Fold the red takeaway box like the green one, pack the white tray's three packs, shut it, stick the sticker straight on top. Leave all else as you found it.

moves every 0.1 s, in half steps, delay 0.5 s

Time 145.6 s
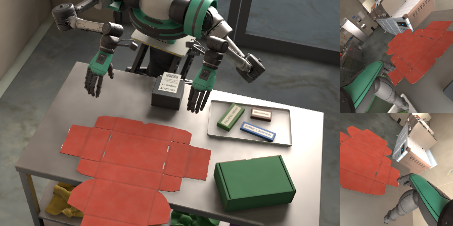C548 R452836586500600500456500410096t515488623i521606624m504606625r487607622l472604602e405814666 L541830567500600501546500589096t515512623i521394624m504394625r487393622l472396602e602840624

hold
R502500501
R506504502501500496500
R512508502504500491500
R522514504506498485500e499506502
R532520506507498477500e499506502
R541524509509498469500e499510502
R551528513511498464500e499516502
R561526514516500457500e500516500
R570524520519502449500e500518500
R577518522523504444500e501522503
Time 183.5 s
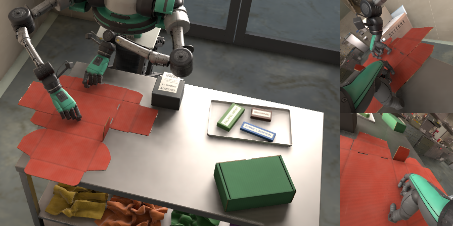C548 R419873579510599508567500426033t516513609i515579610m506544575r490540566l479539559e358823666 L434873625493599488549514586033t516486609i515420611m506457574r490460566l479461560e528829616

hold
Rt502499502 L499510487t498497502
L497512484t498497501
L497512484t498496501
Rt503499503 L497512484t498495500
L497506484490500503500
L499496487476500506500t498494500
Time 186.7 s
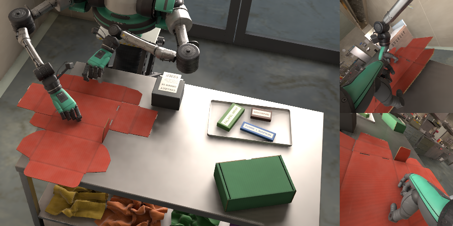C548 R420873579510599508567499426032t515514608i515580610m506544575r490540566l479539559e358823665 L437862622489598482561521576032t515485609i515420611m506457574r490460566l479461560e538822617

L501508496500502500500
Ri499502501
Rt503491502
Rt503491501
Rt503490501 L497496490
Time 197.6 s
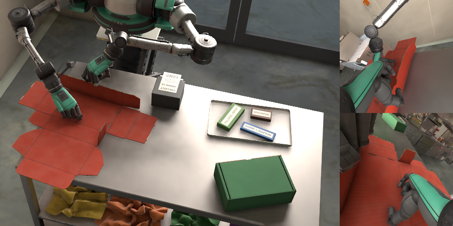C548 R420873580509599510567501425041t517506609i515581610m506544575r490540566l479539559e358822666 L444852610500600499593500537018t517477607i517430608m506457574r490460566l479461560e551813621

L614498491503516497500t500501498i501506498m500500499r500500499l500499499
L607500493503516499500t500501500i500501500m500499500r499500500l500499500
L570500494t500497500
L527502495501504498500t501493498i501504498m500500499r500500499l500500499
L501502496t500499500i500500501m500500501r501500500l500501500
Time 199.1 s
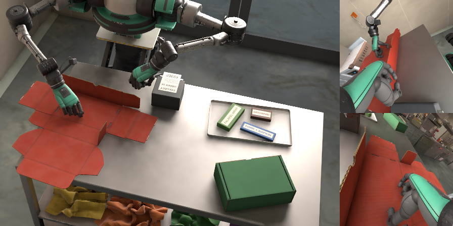C548 R421870586505600505566501425044t518503610i515581610m506544575r490540566l479539559e354820670 L487857603500600500599500511001t518465606i518441608m506456574r490460566l478461559e581814650

R500526500t501501500 L487502448e477498466
L484502445t500503500i500497500
L481502448t500509500i499491500
Rt501500502i500499502 L478502449t499514500i498486500
L473500458t497515501i497483500
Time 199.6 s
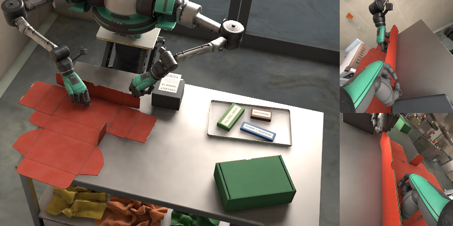C548 R425873600500600499564499423034t515513608i515581610m506544575r490540566l479539559e349819677 L487861597500600500600500507000t518464606i519442608m506456574r490460566l478461559e579815646

Rt500499503 L464500465t498514503i497483503
L455498479500502500500i497482504
L450498492501506498500i497484504
R502524505i500501502 L447498506501510498500i498485502
Rt504500503 L448498515499510497500i498487500
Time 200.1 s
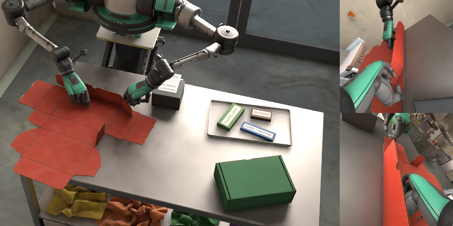C548 R425873599500600499564499423033t515514608i515580609m506544575r490540566l479539559e349819677 L483861585500600500600500507018t517477607i517432607m506456574r490460566l478461559e571816637

L455498524498508499500
Rt505499503i500501502 L465498532500508500500i500498499
L475500540i500502500
Rt506499503 L483502545i500504500
Ri499502502 L494502549i501505500e519492513
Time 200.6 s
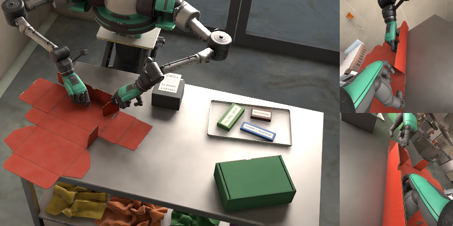C548 R425873599500600499564499423033t513514609i515580610m506544575r490540566l479539559e349819677 L472860584500600500600500502036t516486609i514413611m506456574r490460566l478461559e564817630

Rt507499503 L503502548i501505499
L505502532i501504499
Rt507498503 L504502512t500501500i501504500
Rt507498503 Li500504500
hold
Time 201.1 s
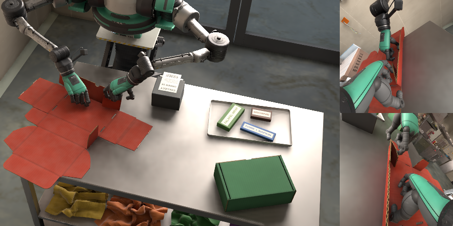C548 R425873599500600499564499423033t513514609i515580610m506544575r490540566l479539559e349819677 L466860594500600500600500499035t516486609i514414611m506456574r490460566l478461559e564817630

Ri500503502 Li500503500
Rt506498503
hold
hold
hold
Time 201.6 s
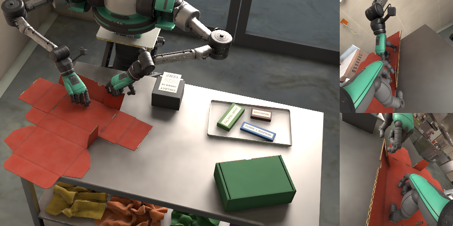C548 R425873599500600499564499423033t515514609i515580610m506544575r490540566l479539559e349819677 L467860599500600500600500499034t516487609i515419610m506456574r490460566l478461559e566817631

hold
Rt504498504
hold
Rt503498504
Ri500503501 L500502494
Rt502497503 L503500469
L508500445
L522498436i500500499
L538500439i500499500
Rt502497503 L553498449
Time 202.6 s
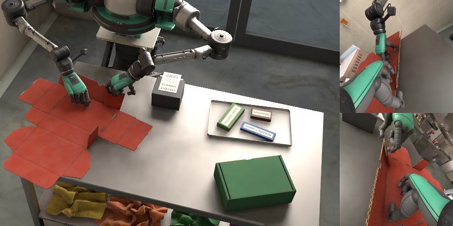C548 R425873600500600499564499423033t517514610i515580611m506544575r490540566l479539559e349819677 L467860598500600500600500499033t516487609i515421610m506456574r490460566l478461559e566817631

L555500461
L539500476
Rt502497503
Rt502497503i500503501
hold
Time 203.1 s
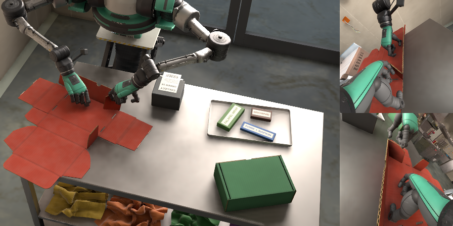C548 R425873600500600499564500423033t516514610i515580611m506544575r490540566l479539559e349819677 L474859585500600500600500499033t516487609i515420610m506456574r490460566l478461559e565817631

Rt501496503
hold
hold
L507510464500508500500
L513520432500514500500e466504472
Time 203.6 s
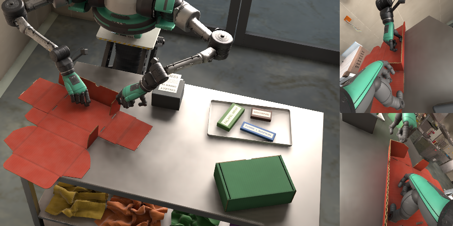C548 R425873600500600499564500423033t516514609i515581611m506544575r490540566l479539559e349819677 L478859583500600500600500499033t516487609i515420610m506456574r490460566l478461559e566817632

L510532416500518500500e448506461
L500538419501518498500
Ri500502501 L495550432501514498500
L495556445500512500500
L497554467
L499542487
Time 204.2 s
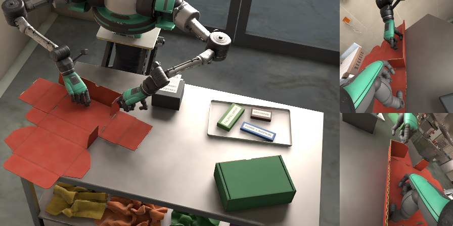C548 R425873600499600499564500423034t515513609i515581610m506544575r490540566l479539559e349819677 L480861574500600500600500492033t516487609i515420610m506456574r490460566l478461559e561818627

L500524496
R501526503503496499500 L505522504501498498500
R506526513503488499500 L523522534501488498500t499500501
R514526525503478499500 L544522572501478498500
R521526536503472499500i500500501 L559522599503474499500i499499503e614488579
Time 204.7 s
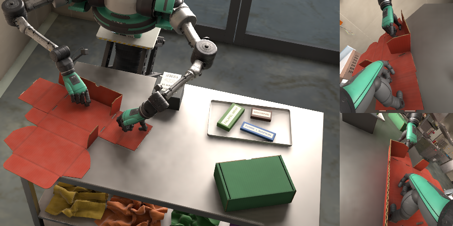C548 R425873600499600499564500423034t515513609i515581610m506544575r490540566l479539559e349819677 L480872561499600500598501482033t516487609i516421610m506456574r490460566l478461559e550823621

R524526539503472499500t505494503 L560520602503474497500t502502502
R515526527503482499500t506495503i500499501 L541520569503484497500t503502502
Rt507495503 L519522530503494497500t503502502
Rt508495503i500499501 Lt503502502i500502503
R497526501504500500500t508495502i500499500 Lt503503502
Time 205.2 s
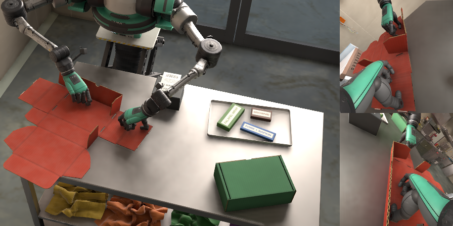C548 R427873602500600499571499430034t512514609i515582610m506544575r490540566l479539559e349819677 L484873569499600498600501492032t513485608i515419609m506456574r490460566l478461559e564822631

Rt508495502
Rt508496503i500498501 Lt504503502
Rt508496503i500498501 L506518502
L506494502i500502502
L507470498503502497500
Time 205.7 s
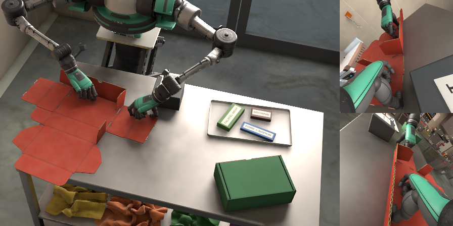C548 R430873606500600498578499438034t512513609i515581611m506544575r490540566l479539559e348819678 L490872580499600498600501502033t514486609i515419610m506456574r490460566l478461559e572820638

Rt508497503i500498501 L510466480503512503500t500501500
L514478463503524510500t498499499i500500499
L518494453502530511500i500499498
L519496449502532511500
Rt507498503 L520496448502532511500t499499499
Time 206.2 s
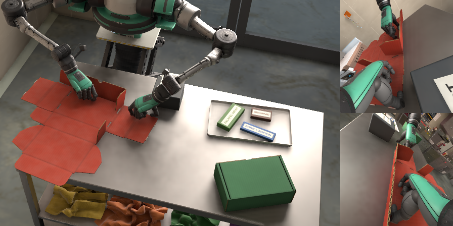C548 R430873606500600499578499438035t513512609i516581610m506544575r490540566l479539559e348820678 L491870580500600500600500501035t518488611i515420612m506456574r490460566l478461559e572819638

L518496451502530511500
L511498470502520507500
Ri499498501
Rt507499503 L501502498
L501502498
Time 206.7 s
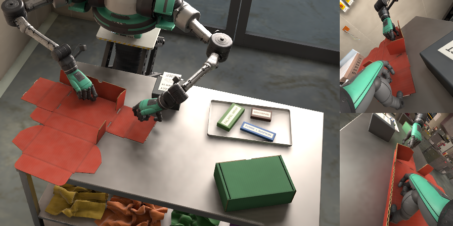C548 R429873606500600499578499438034t514513609i516580610m506544575r490540566l479539559e348819678 L495866569490599503597510477034t516487610i515420610m506456574r490460566l478461559e564821630

hold
Rt507499502 L499504497
L497518497
L494532498e498504499
Rt507500502 L496538499
Ri500499501 L497530497
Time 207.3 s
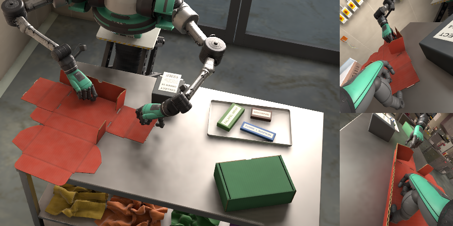C548 R429873606500600499578499438034t514513609i515580610m506544575r490540566l479539559e348819678 L497866566487599504594514469033t515487609i515420610m506456574r490460566l478461559e559822627

L499520497
hold
Lt500501501
hold
L498506499
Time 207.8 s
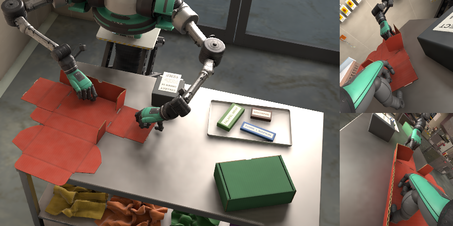C548 R429873606500600499578499438034t514513609i515580610m506544575r490540566l479539559e348820678 L496872566487599504594513469033t515487609i515420610m506456574r490460566l478461559e559824627

Rt506500502 L490508503
L481508506t500501502
L476508508
L478508509
L485510505501500503500t501501502
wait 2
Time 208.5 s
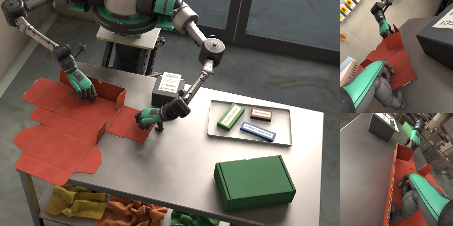C548 R429873606500600499578499438034t514513609i515580610m506544575r490540566l479539559e348820678 L495872566488599504594513469033t515486608i515420610m506456574r490460566l478461559e559824627

L490512503
L489512502t502498501
hold
L490512503503500503500
Ri499500501 L492502504509500516500t502496500
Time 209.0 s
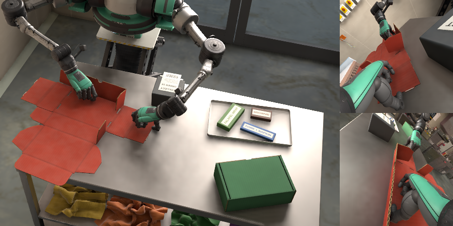C548 R429873606500600499578499438033t515513609i515580610m506544575r490540566l479539559e348820678 L492872567487599503594513469035t514488610i515420610m506456574r490460566l478461559e559824627

L495490502513502528500
L495480502515502533500
Rt504501502 L493474502514500531500t502494499
L488470504510500519500
L483468506505502508500t502493497
L478466509503502503500t502492497
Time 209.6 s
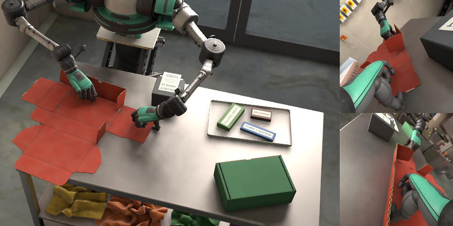C548 R429873606500600499578499437033t515513609i515580610m506544575r490540566l479539559e348820678 L492871567482598506593519470036t515489610i515420610m506456574r490460566l478461559e559825627

L474466512t502491497e503486499
Ri499501501 L470468512t503492497
L470472512t503493497
L478486509t504494498
Lt504496500
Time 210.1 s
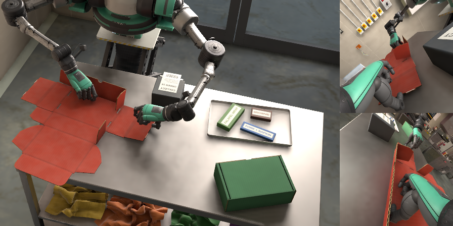C548 R429873606500600499578499437034t515513609i515580610m506544575r490540566l479539559e348820678 L492864567466593513589536472037t515490611i515420610m506456574r490460566l478461559e559826627

L493506502t503498501
Lt503499502
Lt503499502
Lt503499502
Lt503499502
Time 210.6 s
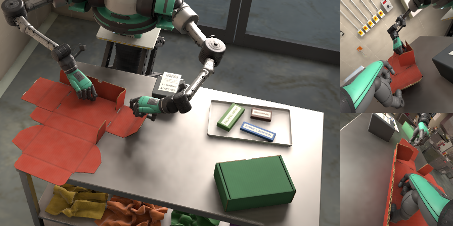C548 R429873606500600499578499437033t515514609i515580610m506544575r490540566l479539559e348820678 L487856569466593513589536471030t516483607i515420610m506456574r490460566l478461559e559823627

Lt503499502
Ri499501502 Lt503499502
Lt503499502
Lt504498502
Lt504498502
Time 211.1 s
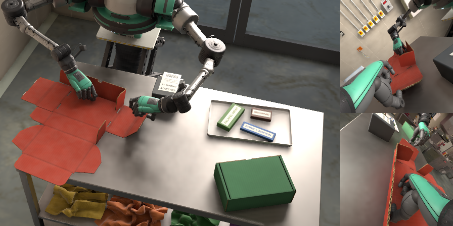C548 R429873606500600499578499437033t515513609i515580610m506544575r490540566l479539559e348820678 L487856569466593513589537471032t516485608i515420610m506456574r490460566l478461559e559823627

hold
hold
Lt504496501
L503518499
L523538489t504495500
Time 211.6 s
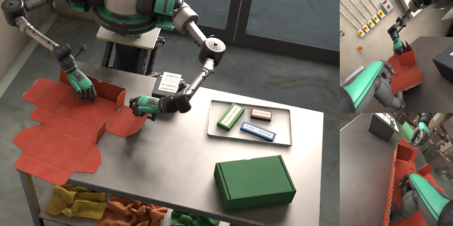C548 R429873606500600499578499437033t515513609i515580610m506544575r490540566l479539559e348820678 L488856569466593513589537471034t515488609i515420610m506456574r490460566l478461559e559823627

L535558485498500495500
L531566486491500484500
L519560490488500474500t500498499
L504550495488500468500t497502499
L489534502491500473500t496503499e499488497
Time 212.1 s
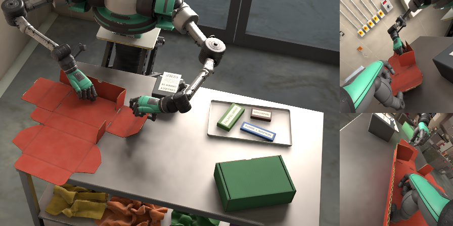C548 R429873606500600499578499437033t515513609i515580610m506544575r490540566l479539559e348820678 L489857568466593513589536471035t516488610i515420610m506456574r490460566l478461559e559824627

L478514507495500485500
L480500508501500503500
L486490503507500522500t499501501
L494478500512500532500
L501466498512500537500
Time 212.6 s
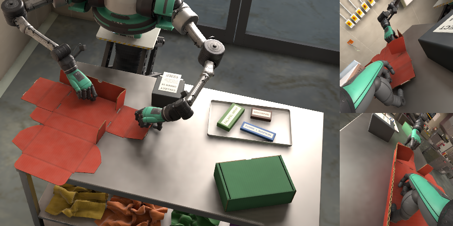C548 R429873606500600499578499438033t515514609i515580610m506544575r490540566l479539559e348820678 L494872566483598506593518469031t518485609i515420610m506456574r490460566l478461559e558824627

L498456499512500537500
L496450500512500537500
L488450504511500528500t500499500
L483450504
L476448508e506482500
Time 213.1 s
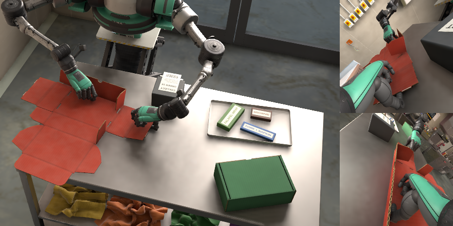C548 R429873606500600499578499438033t515514609i515580610m506544575r490540566l479539559e348819678 L490869568472596509591529470034t515487610i515420610m506456574r490460566l478461559e559826628

L471446510500500500500t501499499e507478498
L463444514e504480500
L456444515
L448446519
Ri499502502 L440452523499500497500
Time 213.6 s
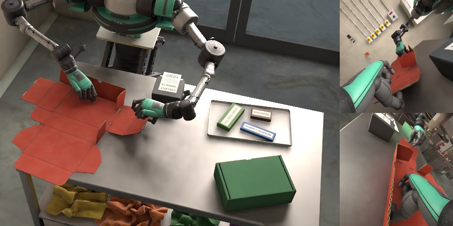C548 R429873606500600499578499438033t515513609i515580610m506544575r490540566l479539559e348820678 L487856569452586516582550473034t515487610i515420610m506456574r490460566l478461559e559826628

L435462525498500495500
L428470527496500492500
Rt504502503 L426482528497500490500e481484487
L423492529498500489500e478482485
Rt504502502 L423504529496498488500
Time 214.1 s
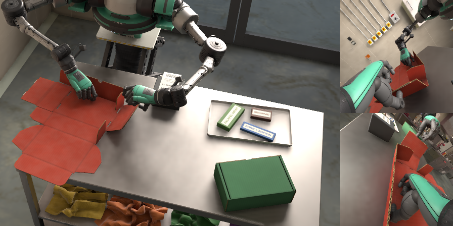C548 R429873606500600499578499438033t515513609i515580610m506544575r490540566l479539559e348820678 L477842574452587516582550473033t516487609i515420610m506456574r490460566l478461559e559822627

L423512529495500490500
Rt504501502 L440514523496500492500
L468510512t500501500
Lt500501501
Lt500501501
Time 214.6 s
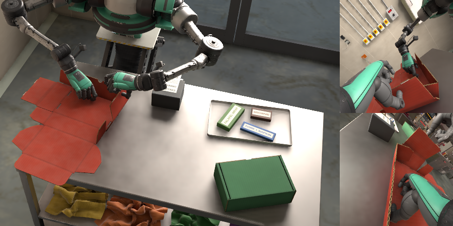C548 R429873606500600499578499438033t515514609i515580611m506544575r490540566l479539559e348819678 L461836581459590514586543472033t516486609i515420610m506456574r490460566l478461559e555819624

L505490493
L510470491
Ri499501501 L514452490
L516446491t499500500e503472499
L514458492t499499500
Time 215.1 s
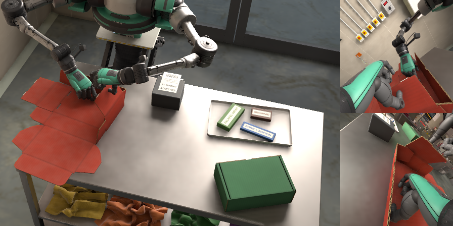C548 R429873606500600499578499438033t515514609i515580611m506544575r490540566l479539559e348819678 L449838586465593511588537471034t516487609i515420610m506456574r490460566l478461559e550818621

L507478494
hold
Lt501500500
Rt504500502
R497506503
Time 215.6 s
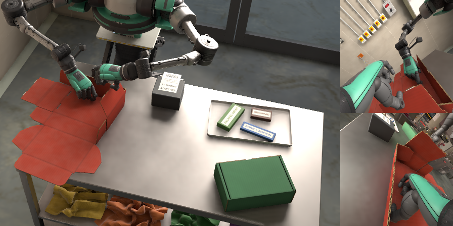C548 R429873606500600499578499438033t515514609i515581610m506544575r490540566l479539559e348820678 L452828584464593511588537471034t515487610i515420610m506456574r490460566l478461559e550814621

R492474505
R486440508i500500501 L498514493500494496500
R486414508t499500500i500499500e491462512 L497534486499484487500
R486410508t497500499i500499499 L496552477499478480500
R485410505 L493558472498476478500
R475432523500498500500 L489560472498474478500
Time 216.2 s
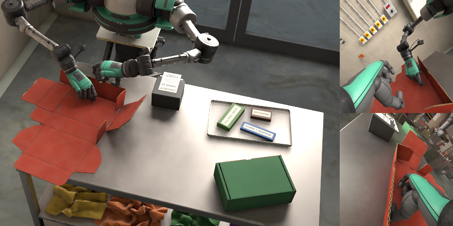C548 R429873607500600499578499438033t516514609i515581611m506544575r490540566l479539559e348820678 L452827584464593511588537471033t515487610i515420610m506456574r490460566l478461559e550814621

R455468552500494500500t499499499 L486560475496474477500
R441496578502492501500 L479556482496474477500
R435504587502492501500 L470554489496474477500e473486488
R437504588500492500500 L467556492498476478500e468486488
R438506586500492500500 L467560492497478480500e464490487
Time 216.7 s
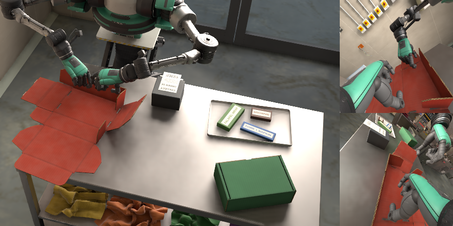C548 R425852608500600499578500437033t516514610i515581611m506544575r490540566l479539559e345811683 L452838579476597506596525485033t516487610i515420610m506456574r490460566l478461559e549813620

R438506586502492501500 L475570493497482486500e472504489
R438508586502492501500 L486584497498490493500e485522494
R448526570502492501500 L496574499
R468562541 L500540500
R483570517
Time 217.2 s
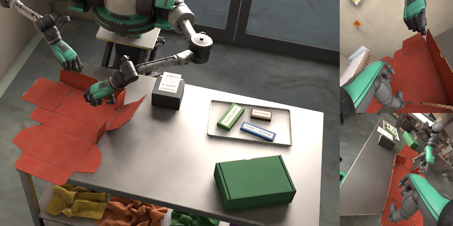C548 R411850628500600499582499442034t516513609i515581611m506544575r490540566l479539559e338811709 L446853574495600501600505506033t516487610i515420610m506456574r490460566l478461559e542811617

R494542504
hold
hold
hold
hold
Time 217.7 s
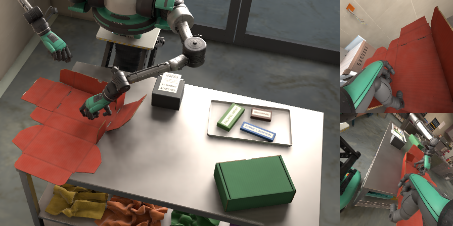C548 R399858644500600499585500447034t516513609i515581611m506544575r490540566l479539559e339811729 L443867574500600500599500512033t516487610i515420610m506456574r490460566l478461559e540815617

hold
L501500503
hold
L501498503
hold
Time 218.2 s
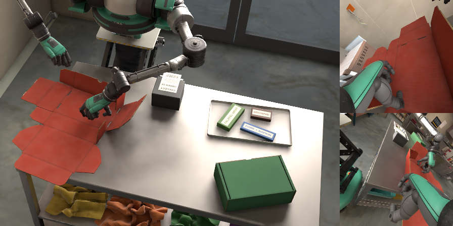C548 R398861644500600500585500447034t516513609i515581611m506544575r490540566l479539559e339812730 L443867574500600500599500512033t516487610i515420610m506456574r490460566l478461559e540815617

hold
L502514501
L502528501
L501532503
L500526500
L499522502
R499500497500502500500 L502524501
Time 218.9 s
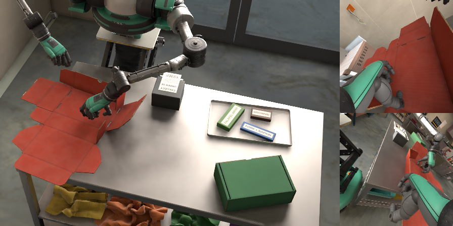C548 R398861644500600500585500447034t516513609i515581611m506544575r490540566l479539559e339811730 L443867574500600500599500512033t516487610i515420610m506456574r490460566l478461559e540815617

R494502483500516500500 L502526501t499500500
R488502468500530500500 L500524500i500500501
R486500456501538498500
R488500453501536498500 Li500500502
R489500443500524500500 Lt500500502
